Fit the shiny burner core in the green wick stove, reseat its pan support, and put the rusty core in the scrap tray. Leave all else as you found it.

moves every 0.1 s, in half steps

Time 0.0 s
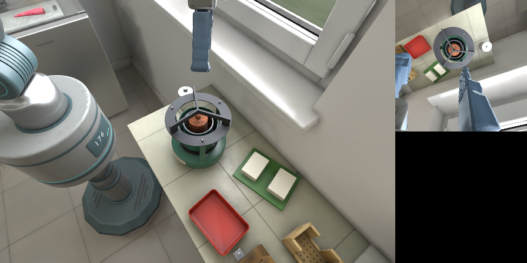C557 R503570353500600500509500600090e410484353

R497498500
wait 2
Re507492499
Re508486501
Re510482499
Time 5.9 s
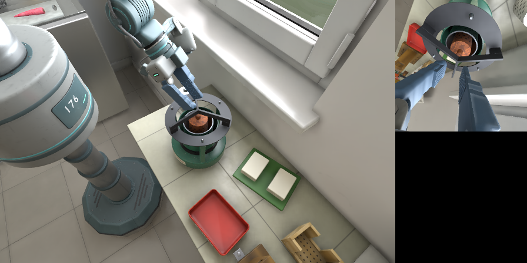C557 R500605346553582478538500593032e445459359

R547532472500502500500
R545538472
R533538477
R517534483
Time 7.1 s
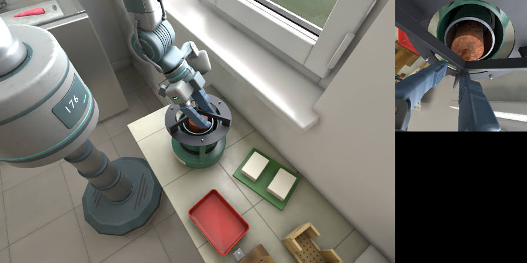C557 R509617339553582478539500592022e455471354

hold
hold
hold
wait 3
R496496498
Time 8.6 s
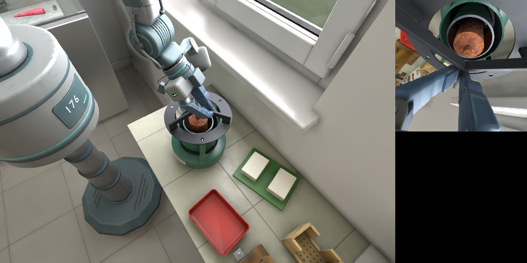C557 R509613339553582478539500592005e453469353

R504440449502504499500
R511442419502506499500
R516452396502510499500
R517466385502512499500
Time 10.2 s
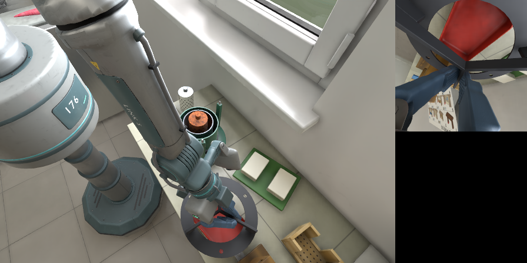C557 R521639272549582472550500587005e457495308

R502582496500494500500
R500558503
R498538504
R500520506
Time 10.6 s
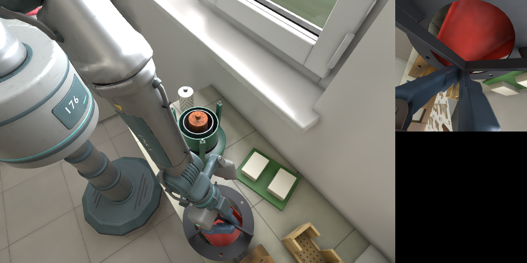C557 R522651271550582473548500588005e460508305

R498512504500500500526
hold
R495506504500500500500
hold
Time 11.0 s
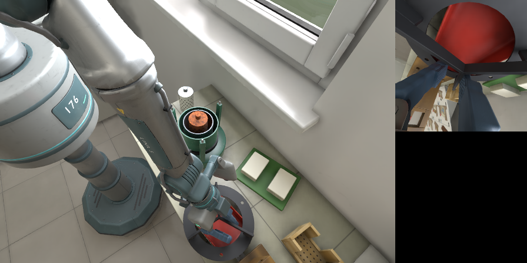C557 R522652271550582473548500588032e461509305

hold
R498496504
hold
hold
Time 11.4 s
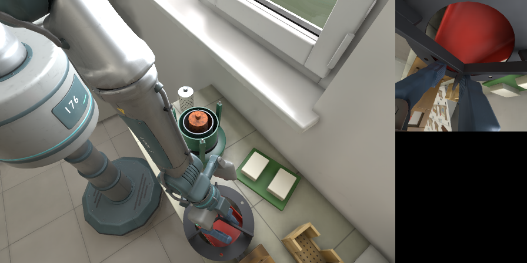C557 R522652272550582473548500588032e461510305

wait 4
R498496504
hold
hold
hold
R498484504
R500466506500500500540
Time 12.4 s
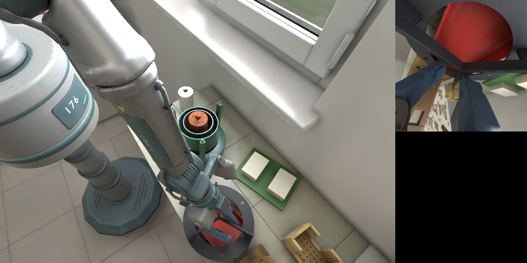C557 R522651272550582473548500588032e461509305

R501440510
R499420517
R488408535500496500500
R478406554500494500500
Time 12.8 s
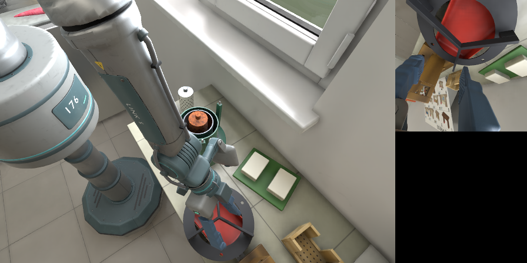C557 R521635277551582474546500589072e458495309

R469412572500492500500
R469422583501490502500
R465432591501488502500
R463438595501486502500
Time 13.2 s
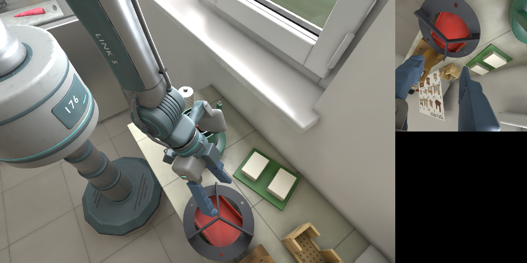C557 R514620293552582477540500592072e453478318

R459444599501484502500
R459450602501484502500
R458460605500482500500
R460470609500480500500
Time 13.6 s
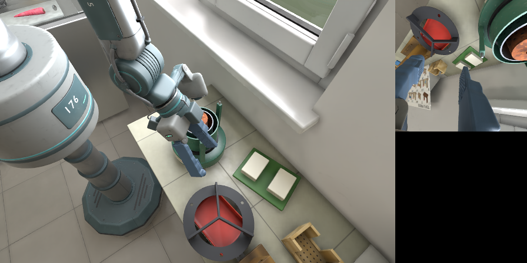C557 R506611313554582483529500596072e448467330

R457484612501480502500
R457496612501478502500
R455504610501478502500
R458508608501476502500
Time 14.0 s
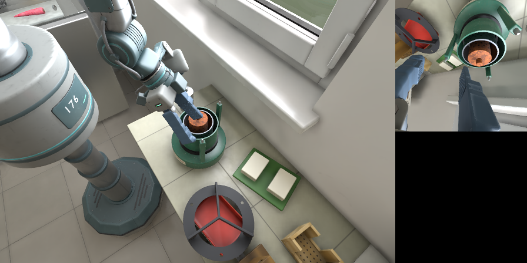C557 R498610336555583491515501599072e448463341

R463508595501478502500
R469508577503482500500
R478504554502488499500
R483504536500490500500
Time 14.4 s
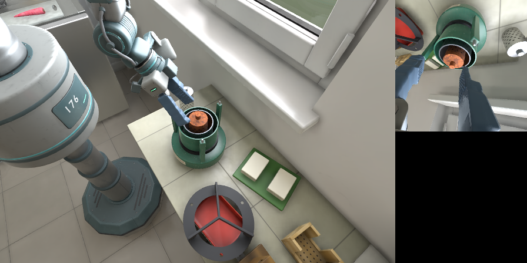C557 R492612350556583497504500600072e449464351

R490502522
R492500512501496502500
hold
hold
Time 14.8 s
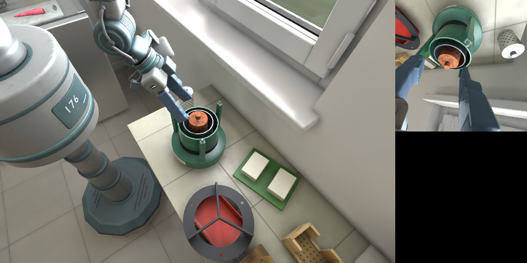C557 R491612352555584499501500600072e449464353

hold
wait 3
R499500498
R497500497
hold
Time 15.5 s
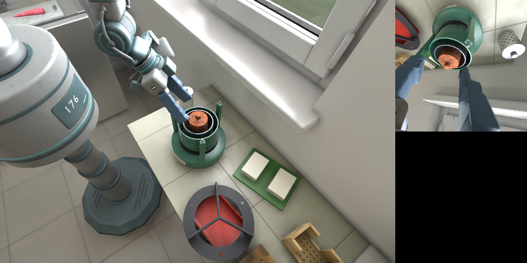C557 R491613352555584499501500600072e450464352

hold
hold
R507504499
R520512499
R537524497
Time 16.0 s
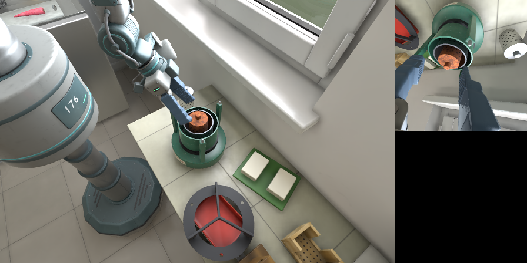C557 R494615352555584499501500600072e451466352

R546530495
R542536493
R532536494
R519530494
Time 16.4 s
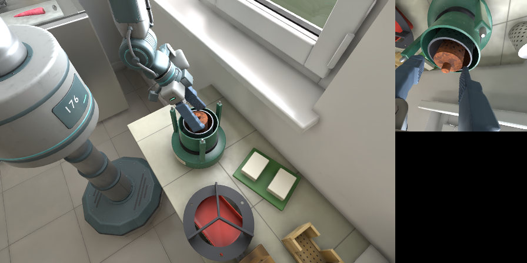C557 R502622351555584499501500600072e457473351

R509522495
R499514496
R497508497
hold
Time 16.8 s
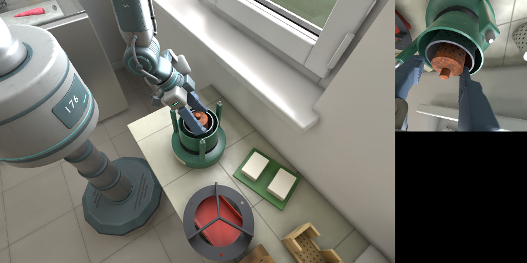C557 R503625350555584499501500600072e459477351

hold
hold
R499498498500500500484
hold
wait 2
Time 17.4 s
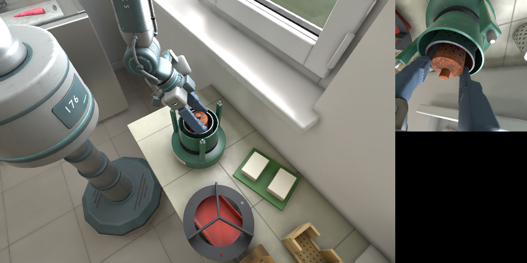C557 R503626350555584499501500600058e459477350

R498498501502500499496
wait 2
R497498500
R497498500500500500500
hold
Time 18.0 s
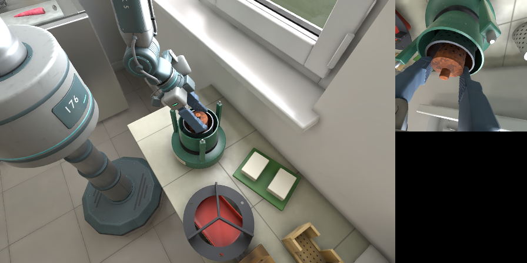C557 R503625350555583499501500600058e460477350

hold
R497486500
R497468500
R497442500
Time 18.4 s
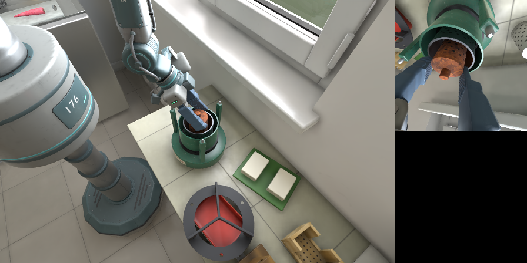C557 R503622350555583500501500600058e458475350

R497422500
R497402500500498500500
R495394494
R475402471500498500500
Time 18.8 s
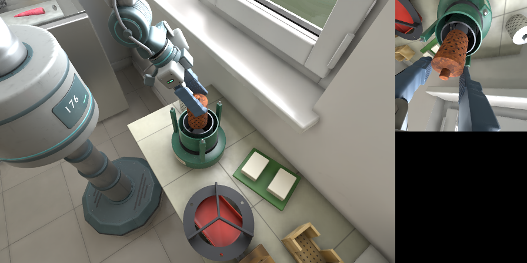C557 R502603349555583500500500600058e445459350

R454422447497500500500
R440456425
R438486413497504500500
R444522411497506500500
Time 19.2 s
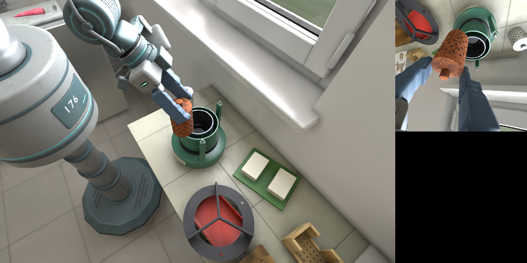C557 R491596334555583499501501600058e432450341

R454548416497506500500
R468574427
R479588439500498500500
R490598455500492500500
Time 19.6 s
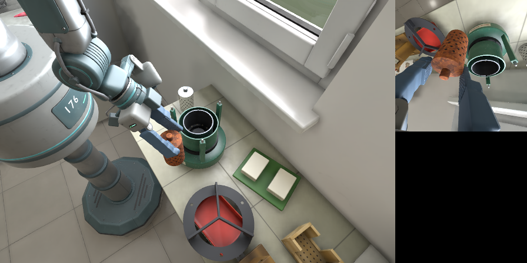C557 R485611320555583498501501600058e441461326

R496604471500490500500
R498606486498486501500
R499604496498486501500
R499590498500488500500
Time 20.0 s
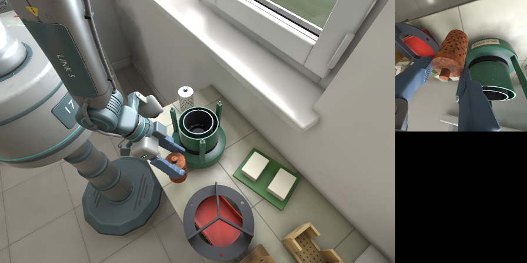C557 R486633316555583503492501600058e453482313

R498572501502492499500
R497548503
R497532503
R497518503
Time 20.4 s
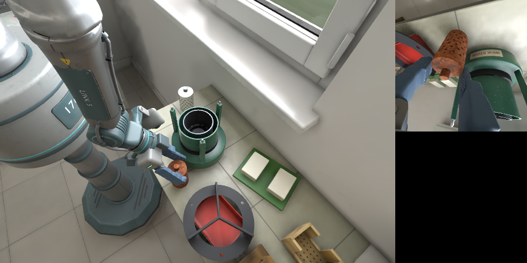C557 R486643316555583505489501599058e458494308

R497510503498500501514
R498502501
R498502501500500500500
hold
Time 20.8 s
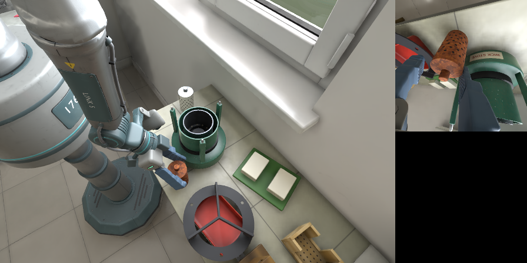C557 R486644316555583505489501599072e458496309

hold
R500496503
hold
hold
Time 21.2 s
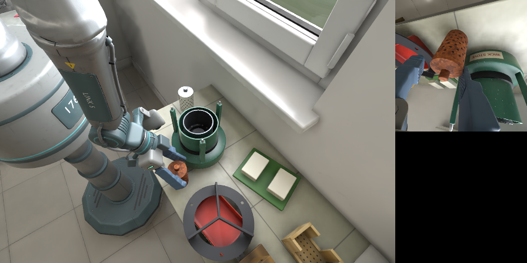C557 R486644316555583505489501599072e458496309

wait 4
R498498504
hold
hold
hold
R498484504
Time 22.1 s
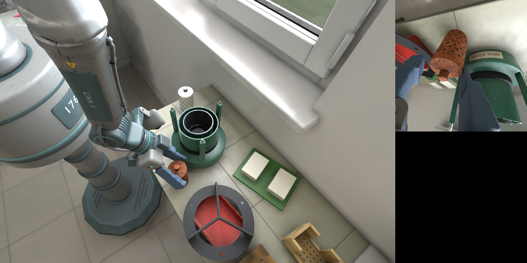C557 R486644317555583505489501599072e458496309

R498468507
R496442511500502500500
R496424520500504500500
R499408533
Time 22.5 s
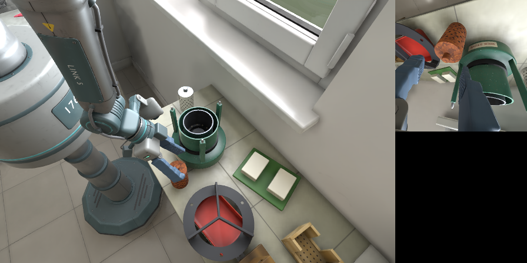C557 R486632319555583504491501600072e455486313

R502404551
R505412570500498500500
R505424585500494500500
R507442600500490500500
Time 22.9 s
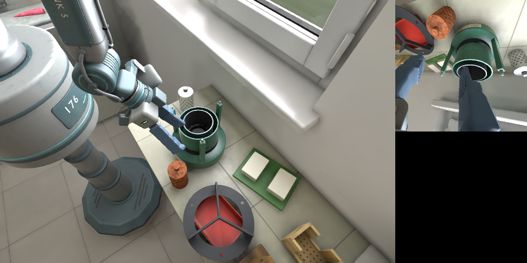C557 R487615333555583505489501599072e449468328

R508456607500486500500
R505476612500484500500
R502490615502484499500
R495506616503484500500
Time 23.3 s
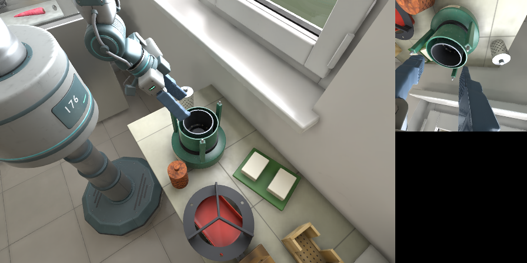C557 R488612356554583510479501598072e448463347

R488518614503484500500
R481530609503484500500
R474538604503484500500
R468546597503486500500
